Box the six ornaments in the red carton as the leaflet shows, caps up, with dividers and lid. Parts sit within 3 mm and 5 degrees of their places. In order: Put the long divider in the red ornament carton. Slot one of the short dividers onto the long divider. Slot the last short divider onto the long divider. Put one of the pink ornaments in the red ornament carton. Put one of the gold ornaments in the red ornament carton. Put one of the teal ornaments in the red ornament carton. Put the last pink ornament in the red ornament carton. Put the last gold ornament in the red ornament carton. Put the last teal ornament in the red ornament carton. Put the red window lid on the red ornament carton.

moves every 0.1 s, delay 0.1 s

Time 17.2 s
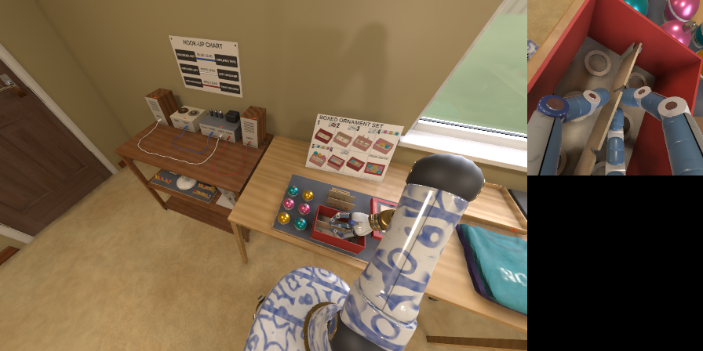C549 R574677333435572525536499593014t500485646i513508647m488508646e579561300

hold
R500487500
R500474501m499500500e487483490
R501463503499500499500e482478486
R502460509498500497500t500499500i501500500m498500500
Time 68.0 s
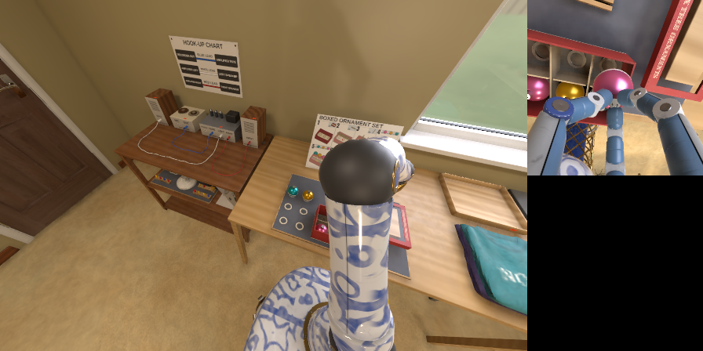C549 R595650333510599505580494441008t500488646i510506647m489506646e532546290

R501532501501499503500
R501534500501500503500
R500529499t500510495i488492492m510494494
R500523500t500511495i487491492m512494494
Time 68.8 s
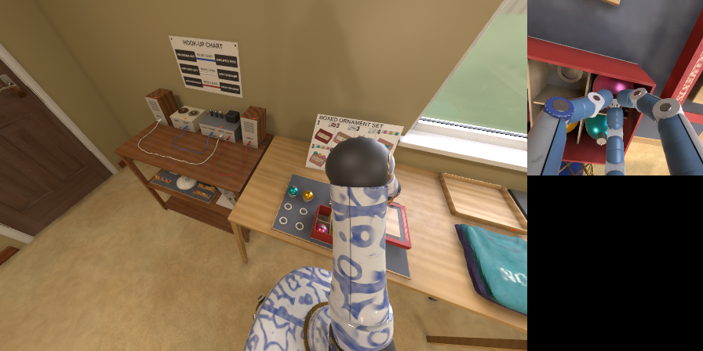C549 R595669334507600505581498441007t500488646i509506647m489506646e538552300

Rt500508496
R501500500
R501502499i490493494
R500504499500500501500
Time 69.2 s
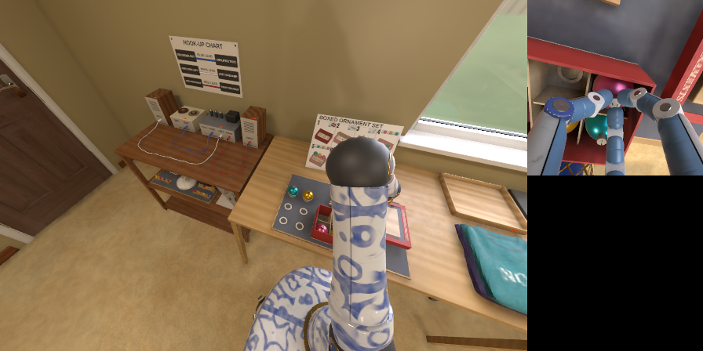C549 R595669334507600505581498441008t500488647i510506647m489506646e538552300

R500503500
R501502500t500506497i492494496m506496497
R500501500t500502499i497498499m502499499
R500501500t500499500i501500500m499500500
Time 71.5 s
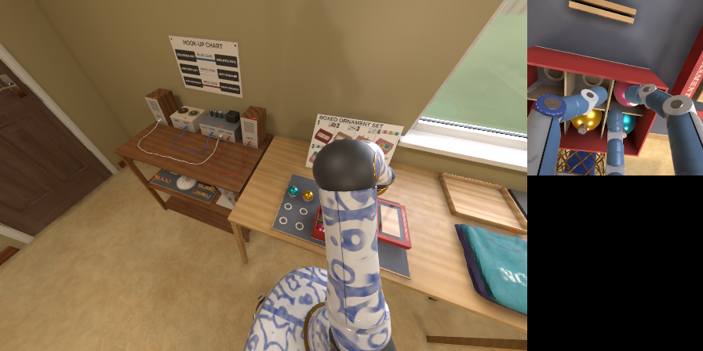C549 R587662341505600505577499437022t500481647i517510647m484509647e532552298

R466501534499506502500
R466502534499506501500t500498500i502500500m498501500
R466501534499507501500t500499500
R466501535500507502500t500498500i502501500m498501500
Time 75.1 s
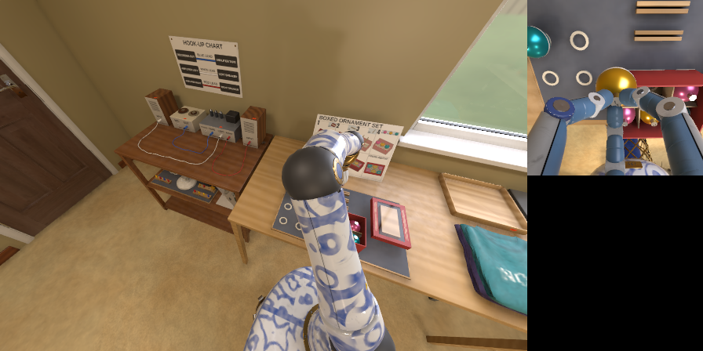C549 R567649356500600501563501422007t500489646i512507646m491505646e519555298

R530503461
R525503468
R518501477
R509500488499500499500
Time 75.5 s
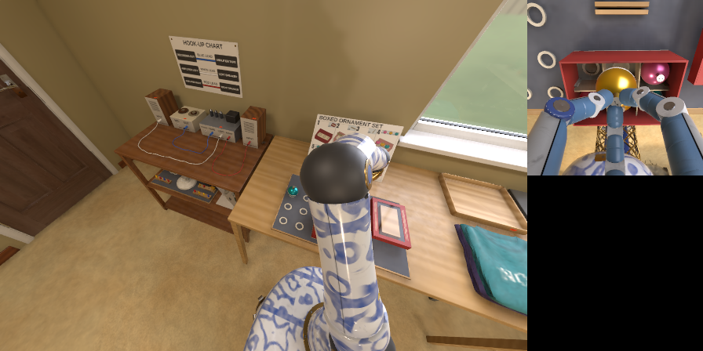C549 R579650341501600501562501422007t500489646i512507647m491505646e525549293

Rt500507496i490493494m508496496
hold
R500500500499500500500
hold
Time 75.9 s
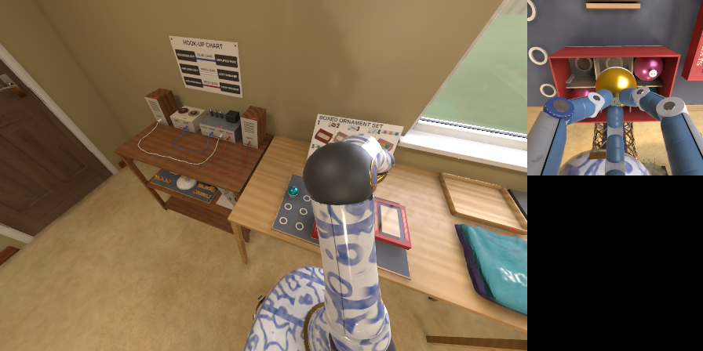C549 R581650339501600501563500422008t500488646i512507647m491505646e526548292

hold
R500516499502500501500
R500532499503499501500e505508512
R501534500502499501500e504511515
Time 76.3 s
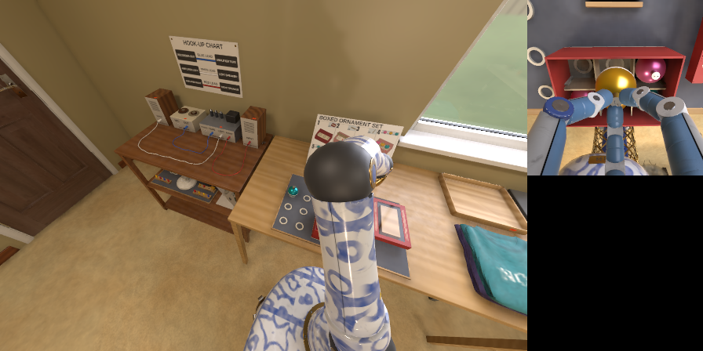C549 R581655339500600502563501422008t500488646i512507647m491505646e527548293

R500529500t501509495i488492493m510495494e503511515
R500523500501500500500t501511494i487491492m511494493
R500518500i486490492m512493493
R500510499
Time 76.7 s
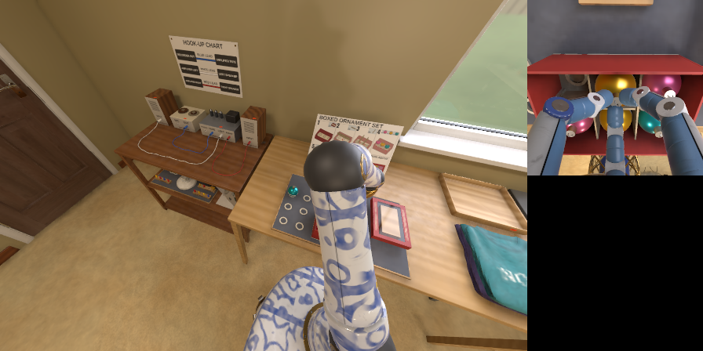C549 R581667339500600503563502423008t500489646i512507646m491505646e529553300

Rt501509496i488492493m509495495
Rt501507496i490493494m507496496
hold
Rt501508496
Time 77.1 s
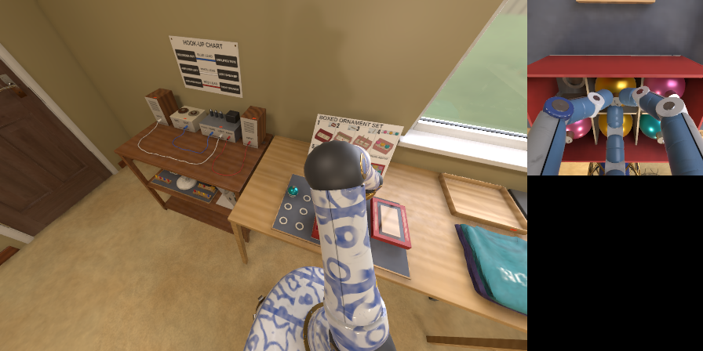C549 R581669339500600503563503422008t500488646i512506647m491505646e529554301

Rt501508496
R500500500
R499502500501501498500
R499503500
R500503500500500499500
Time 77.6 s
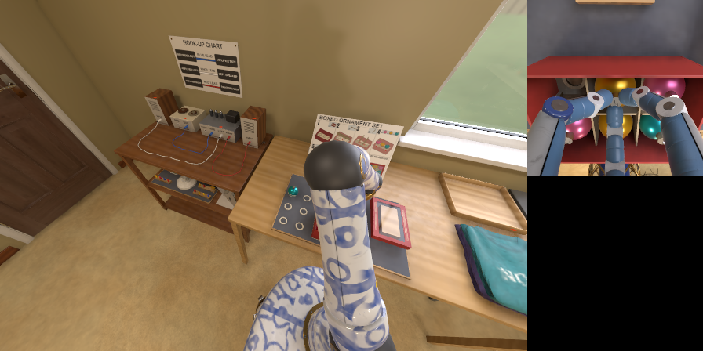C549 R581670339501600504563502422008t500488646i512506647m491505646e529554301

Rt500504498i495496497m504498498
R500501500t500499500i499500500m501500500
Ri501500500m499500500
Rt500498500i501501500m498501500
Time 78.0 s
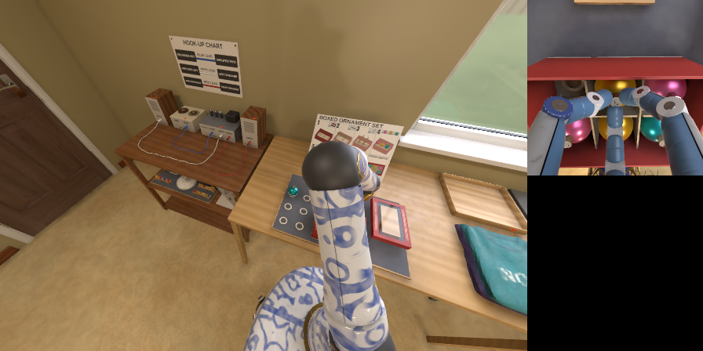C549 R581670339502600504563502422010t500487646i513507647m490506646e529555301

Rt500498500i502501500m498501500
Rt500497500i502501500m497502500
Rt500498500
Rm497502500
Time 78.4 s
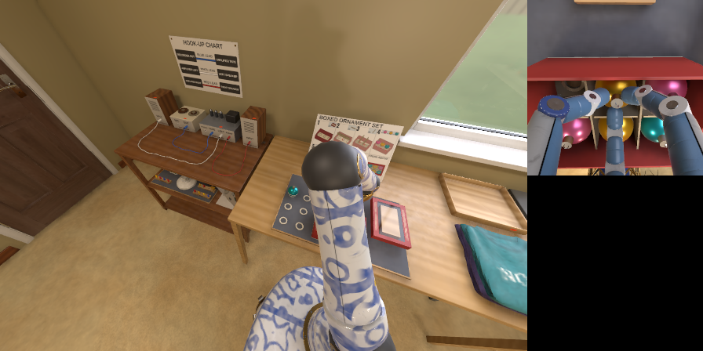C549 R581671339502600504563502422015t500484646i515508647m488507646e529555301

Rt500499500
hold
hold
hold
R499487501
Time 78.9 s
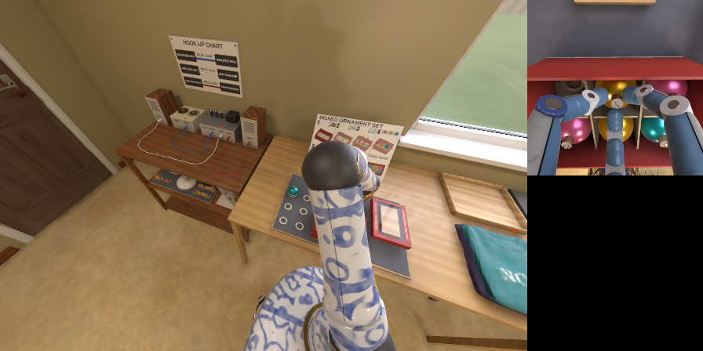C549 R581671339502600504563502422018t500483646i515508647m485508646e529555301

R496476504500501500500t500499500i501501499m499501500
R485479515500503500500
R473487527500505501500t500498501m498501501
R465495533500506501500t500498500i501501500m498501500
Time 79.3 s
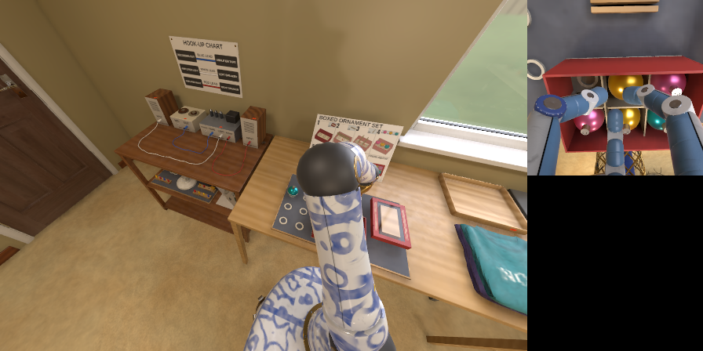C549 R576663344502600504560502420020t500482646i516509646m485509646e525553298

R464499534500506501500t500498500i502501500
R464500535500506501500
R464501535500506501500t500498500m498501500e481519509
R464501535501506501500e482520509
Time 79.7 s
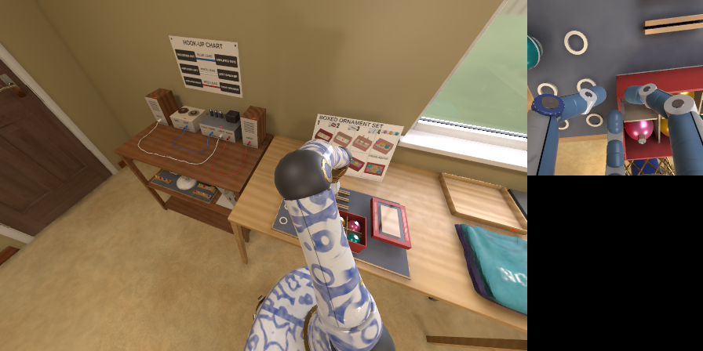C549 R559662359501600503552502415024t500480646i517510646m483510646e517558300

R464501535501506501500t500498500i501501500
R465501534501506501500
R465501533501505502500t500499500i502501500m499501500
R471500528501504502500
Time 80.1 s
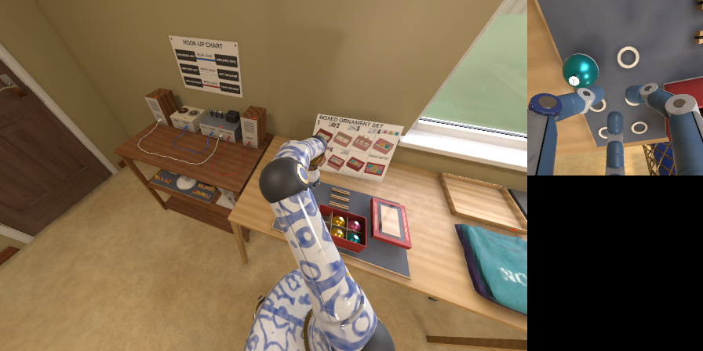C549 R543663374500600503544502410027t500478646i518511646m482511646e510568305

R479500520501504501500
R490500510
R497500503
hold
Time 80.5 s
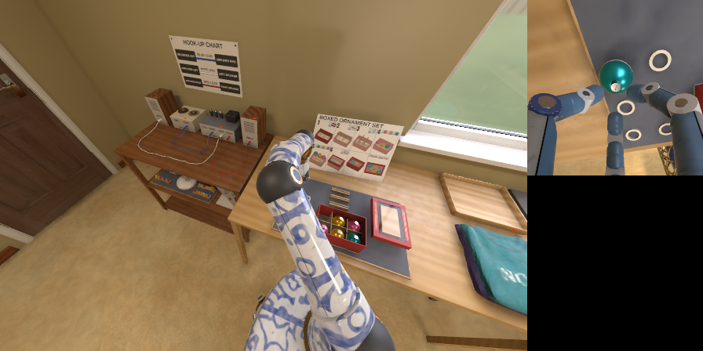C549 R536663381499600503540503409029t500478647i520511646m481511646e508573308

hold
R501509500t500501500i498499500m501499500
R501518500t500503499i497498499m503498499
R500520500t500502500i499500500m501499500
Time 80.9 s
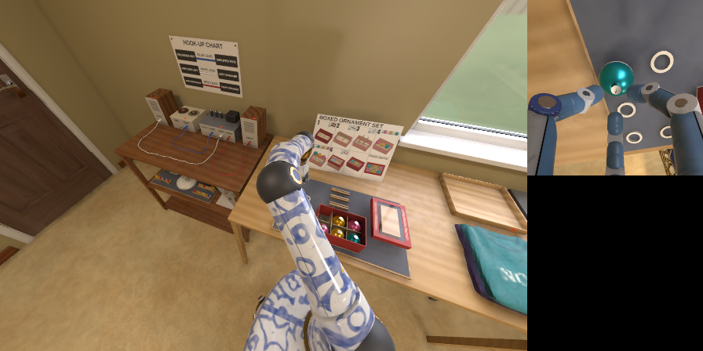C549 R536666382499600503540504409028t500478646i519511646m481511646e508574308

R499518499t500504500i497498500m504498500
R499511499t500504501
Rt500504500i497498500m504498500
Rt500505500i497498500m504498500
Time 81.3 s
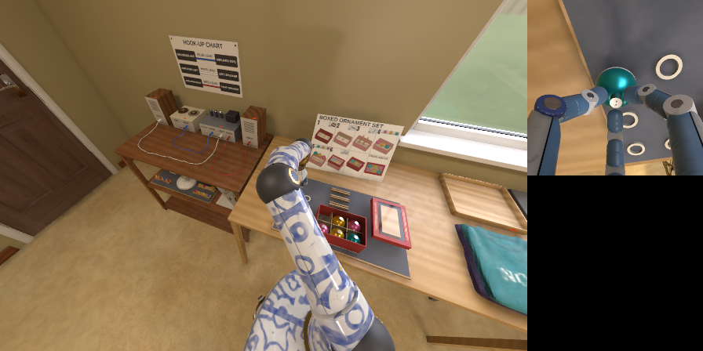C549 R535672381499600503540504409020t500483647i516509646m485509646e508577310

Rt500505500i497498500m504498500
Rt500505500i497498500m504498500
Rt500505500i496498500m504497500
Rt500501500i500501500m504497500
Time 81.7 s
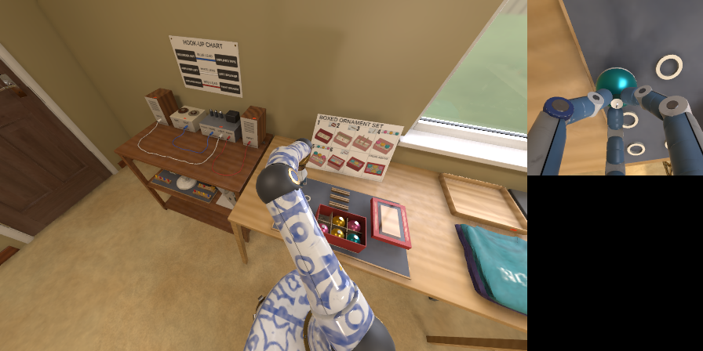C549 R535672381499600503540504409011t500488647i513508646m489507647e508577310

Rt500501499i499500499m501499499
R500499500t500505497i494496497m506496496
R500493500t500509496i489493495m509494494
R500483500i490494495m509495495e498495496
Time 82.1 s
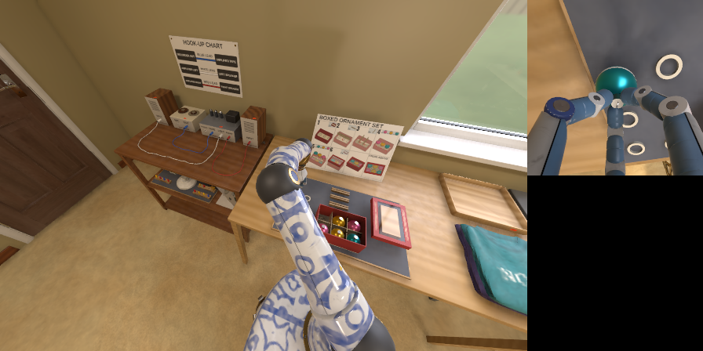C549 R535671381499600503540504409009t500489646i513507646m490506646e508577310

R501469500
R502459498
R508457490t500508496i490494495m510494495
R516462481t500509495i489493493m511494493
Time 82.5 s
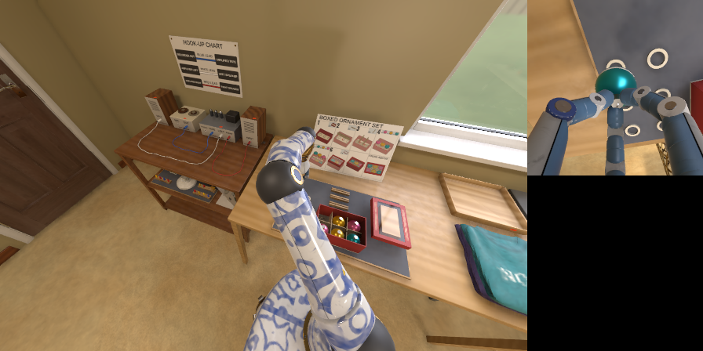C549 R536657380499600504541504409008t500490647i512507646m490506646e508571306

R525478471499500500500t500510495i488492493m512493493
R531494463t500510494i487492492m513493492
R534501459e506481484
R534502459
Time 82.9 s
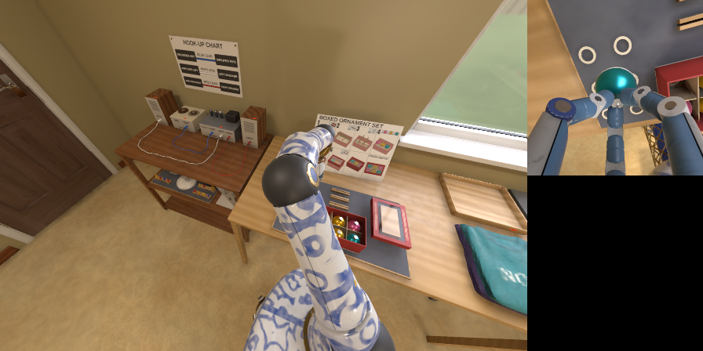C549 R548649367498600504541504409008t500490646i512507646m491506646e511560298

R534503459t500510495
R533503461
R528503467
R521502475
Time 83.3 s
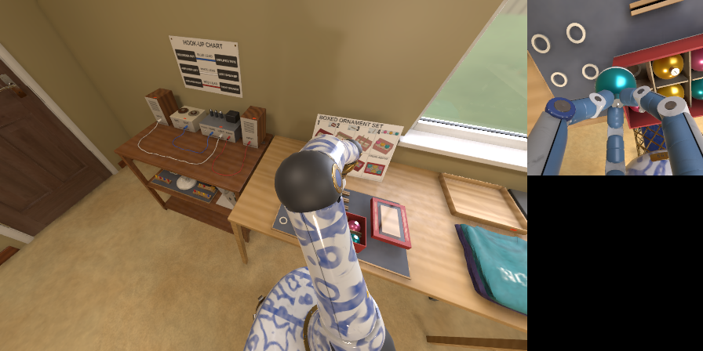C549 R562650350499600504540505409008t500490646i512507646m491506646e516551291

R511501487
hold
hold
R500500500499500500500
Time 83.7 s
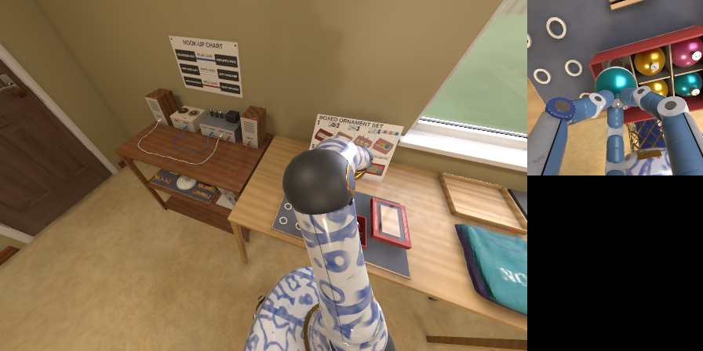C549 R566650345499600504540504409008t500490646i512507646m491506646e519549289

hold
hold
R499515501496500499500
R497531502493499498500
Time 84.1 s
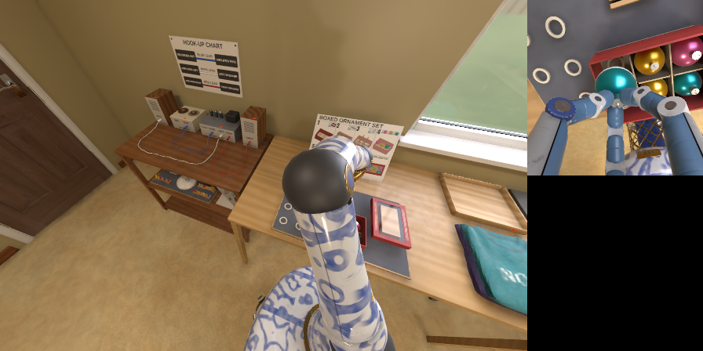C549 R566651345499600502540502409008t500490646i512507646m491506646e519549290

R498534503
R500529500499500499500
R500523499e497512512
R499517500e498509508
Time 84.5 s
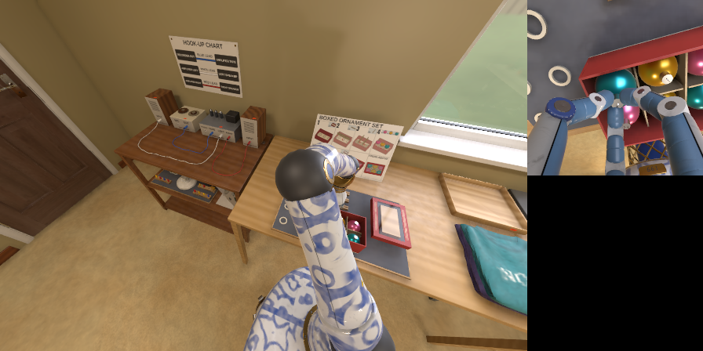C549 R566666345501600496541496409008t500490646i512507646m491506646e517557299

R500509500e500504504
R501502500
hold
hold
hold
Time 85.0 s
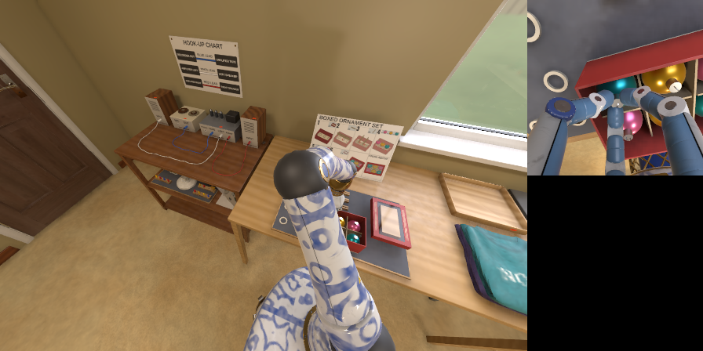C549 R566669345501600496541496409008t500490646i512507646m491506646e516560301

hold
R499502499501500500500
R499504499
R500504499501500499500
R500503500t500507496i490494494m509495494
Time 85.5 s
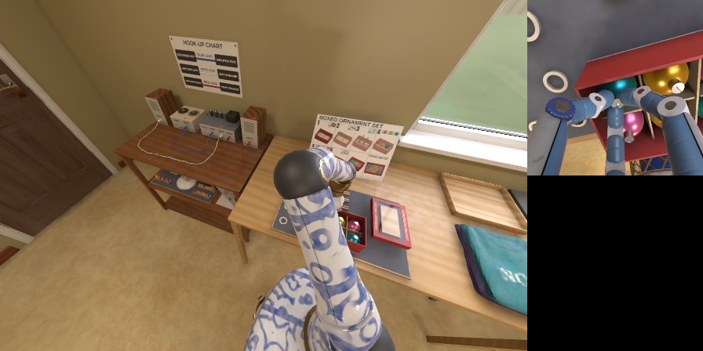C549 R566670345501600497541497409008t500490646i512507646m491506646e516560301

R500501500500500500500t500502499i496498498m503498498
Rt500499500i501500500m499500500
Rt500499500i501501500m499501500
Rt500498500i502501500m499501500
Rt500498500i502501500m498501500
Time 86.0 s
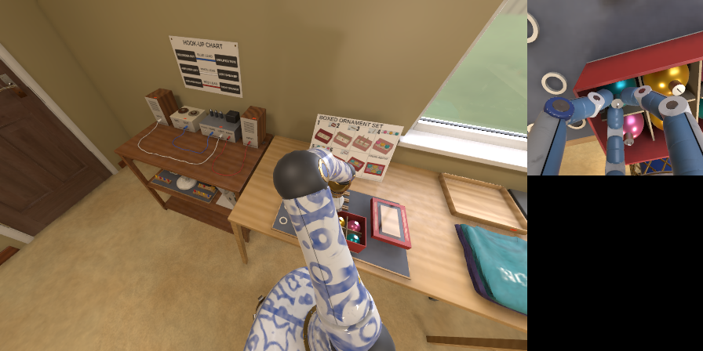C549 R566671345502600498541497409011t500488646i514508646m489507646e516560302

Rt500497500i503501500m497502500
Rt500496500i502501500
Ri500501500m498501500
Ri499500500
Rt500498500m499500500
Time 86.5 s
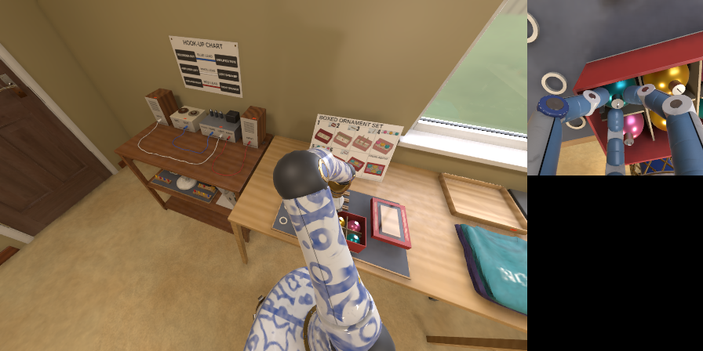C549 R566671345502600498541497409018t500484646i515509646m486509646e516560301

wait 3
Rt500497501i501501500m498501500
Rt500496501
Rt500496501
hold
hold
R500489500
